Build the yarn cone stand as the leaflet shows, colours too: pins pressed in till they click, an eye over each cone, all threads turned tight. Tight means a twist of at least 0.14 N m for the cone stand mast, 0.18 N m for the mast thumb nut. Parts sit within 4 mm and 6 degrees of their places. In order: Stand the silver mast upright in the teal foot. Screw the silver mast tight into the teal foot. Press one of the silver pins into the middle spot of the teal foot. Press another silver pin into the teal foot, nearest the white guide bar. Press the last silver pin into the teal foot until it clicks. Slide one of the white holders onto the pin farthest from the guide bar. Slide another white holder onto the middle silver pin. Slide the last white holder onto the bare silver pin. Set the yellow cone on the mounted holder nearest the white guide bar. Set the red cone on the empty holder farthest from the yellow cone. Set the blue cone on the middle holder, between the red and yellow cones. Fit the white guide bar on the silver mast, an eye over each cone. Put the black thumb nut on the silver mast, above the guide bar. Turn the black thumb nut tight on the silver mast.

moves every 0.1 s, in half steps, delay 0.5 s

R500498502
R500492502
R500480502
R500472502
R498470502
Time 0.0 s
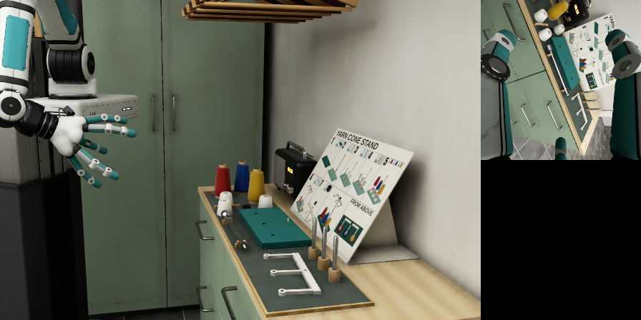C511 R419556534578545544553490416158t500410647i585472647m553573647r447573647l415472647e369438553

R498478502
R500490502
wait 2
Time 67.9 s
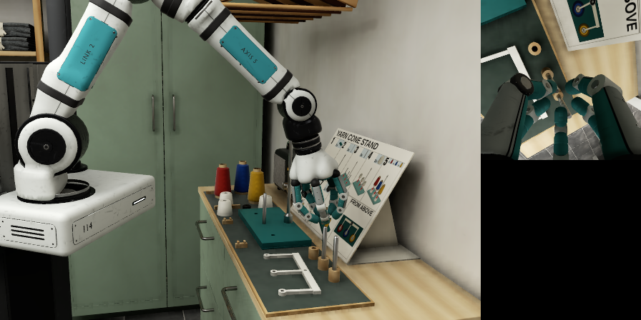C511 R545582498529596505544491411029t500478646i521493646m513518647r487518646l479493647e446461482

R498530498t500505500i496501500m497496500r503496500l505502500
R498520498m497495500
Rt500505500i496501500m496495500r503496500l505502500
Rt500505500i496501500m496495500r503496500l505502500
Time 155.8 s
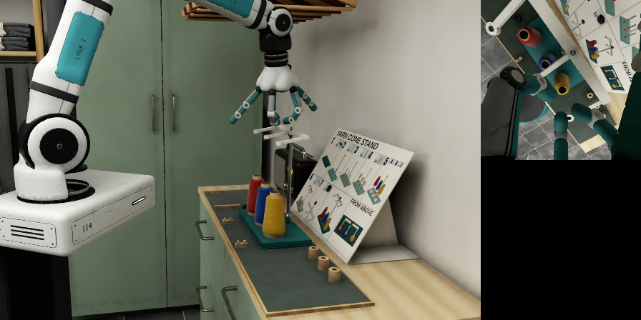C511 R522539551508598516528513405026t500479633i612464629m512517633r488517633l387464629e431456490

hold
Rt500497502i499500501m502502502r498503503l501500501
Rt500482511i493502506m510514511r489514512l507502506
Rt500460517i483505513m525534517r475535517l517505512
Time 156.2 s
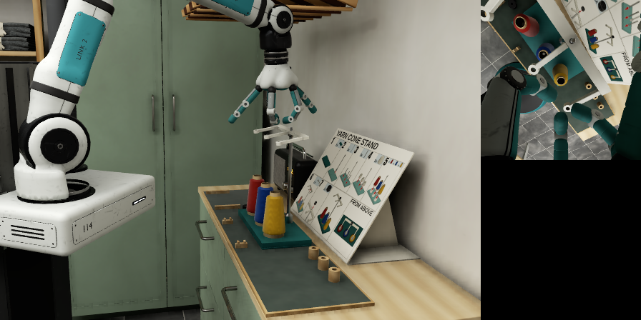C511 R521538549507599510528507404025t500479633i612464629m512517633r488516632l387464629e431456490

Rt500445513i477508516m532544513r468544513l524507515
Rt500452504i479507513m529540504r471540504l521507512
Rt500468497m520527497r480527497
hold
Rt500494498
Rt500498499i499500500
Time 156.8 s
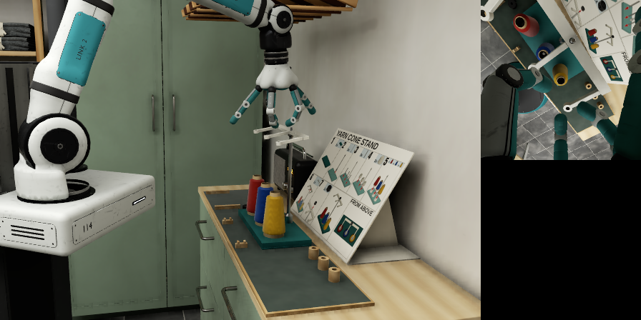C511 R521538549507599510528507404058t500462644i607465634m522530644r478530644l394466635e431456490

R487500496500494498500t500508500i496501500m498498500r502498500l504501500
R473500495501484496500t500511500i493502500m496495500r504495500l507502500
R458500494501476494500t500512500i491503500m494493500r506492500l509503500
R452502495501474492500t500508499i490503499m494492499r506492499l509503499
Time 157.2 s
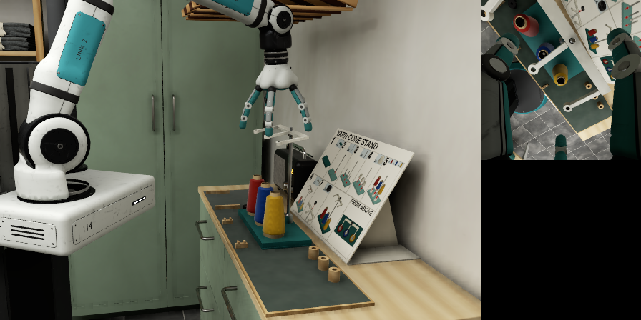C511 R521538549507599510528507404158t500412647i587472647m552571648r449570648l414472646e431456490

R450502495501472492500t500506499i490503499m494492499r506492499l510503499
R451504497499472494500t500504500i490503500m494492500r506492500l510503500
R451506499499472494500t500504500i490503500m494492500r506492500l510503500
R452508503499472494500t500505500i490504500m494491500r506491500l511503500
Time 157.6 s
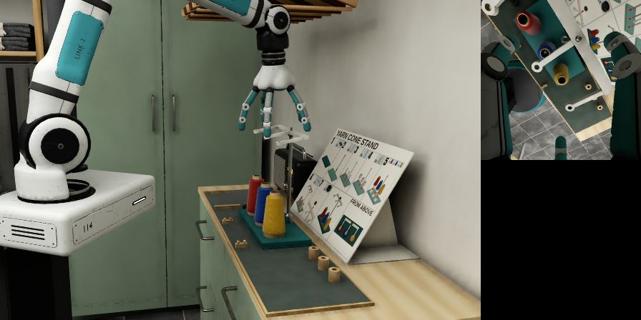C511 R519539548508599510533507406154t500418647i582473647m551570647r450570647l418474647e429455489

R454510504499472492500t500506500i489504500m494491500r507491500l511504500
R455514508499472492500t500507500i489504500m493491500r507491500l511504500
R457516512497472494500t500508500i489504500m493491500r507491500l511504500
R460518516497472494500t500508500i489504500m493491500r507490500l512504500
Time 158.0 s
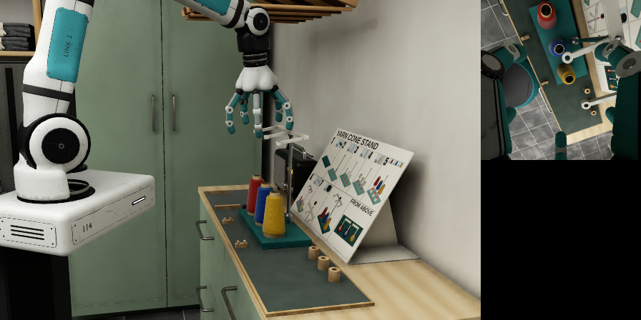C511 R509539548512599512553504415131t500427646i569477647m543560647r457559647l430477646e420453484

R465520521497472494500t500508500i489504500m493490500r507490500l511504500
R470522524497472494500t500508500i488503500m493490500r507490500l511504500
R475524527497472496500t500509500i488503500m493490500r507490500l511503500
R477526529495472497500t500510500i488503500m493490500r507490500l511503500
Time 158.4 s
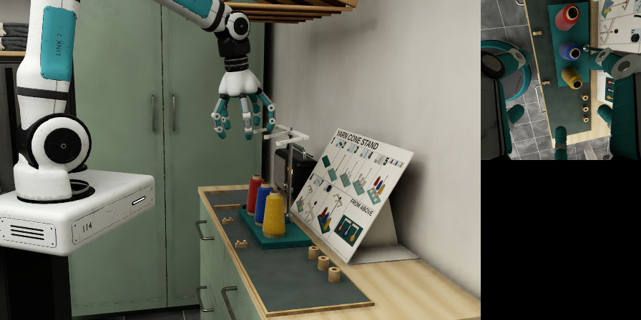C511 R499542549515598514570500428109t500434647i557482647m536549647r465549647l443481646e413452480

R483526532495472495500t500511500i489504500m493490500r507490500l511503500
R488528535497472494500t500511500i489504500m493490500r507490500l511504500
R492528534497472494500t500512500i495502500m497495500r503495500l505502500
R494526534495472495500t500511500i495502500m497496500r503496500l505502500
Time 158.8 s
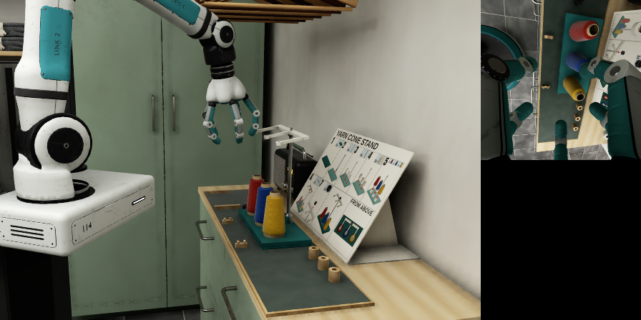C511 R491547554516598514583494445085t500444647i544486647m528538647r473538647l456486647e411451479

R496526535495472497500t500511500
R500528535495472497500t500502499i494502498m496495498r504495498l505501498
R503526536495472495500t500506497i488504495m492489495r507490495l512504495
R505526536495472495500t500502500i501500500m499500500r500501500l501500500
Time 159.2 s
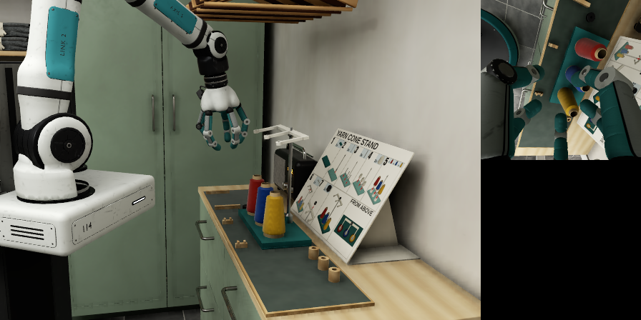C511 R487553561516598514593490465057t500456647i531490647m520527647r481527647l468490647e414452483

R505526536495472497500t500501500i499500500m499499500r500499500l501500500
R505526536495472497500t500506498i495502497m497495497r504495497l506502497
R507524535495472495500t500500501i504499501m503503501r498503501l496499501
R508524533495472495500t500499501i502499501m501502501r499502501l498500501
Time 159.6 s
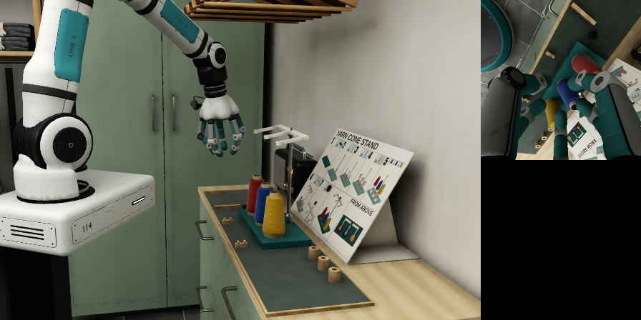C511 R487560569516598514598486486042t500469646i526492647m517523647r484522647l473491646e418453490

R509524535495472497500t500502499i498500499m499499499r501499499l502501499
R509526537493472497500t500500501i504499502m502503502r497503502l496499502
R509526535493472497500
R509526535495472497500t500499502i505498502m503504502
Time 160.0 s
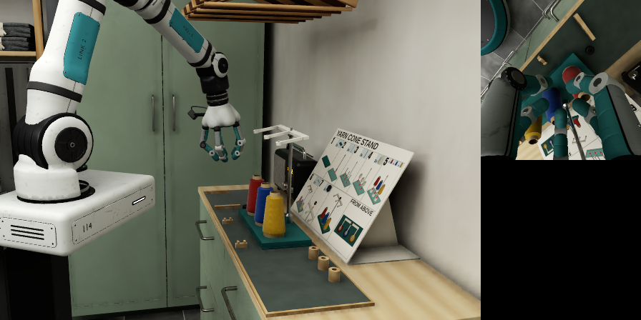C511 R488566578516598513598483508034t500471645i522493645m513518645r486518645l478493645e423456498

R509526535495472497500
R509526535494472499500m501501500r500501500
R510526533494472499500
R510528533493472497500
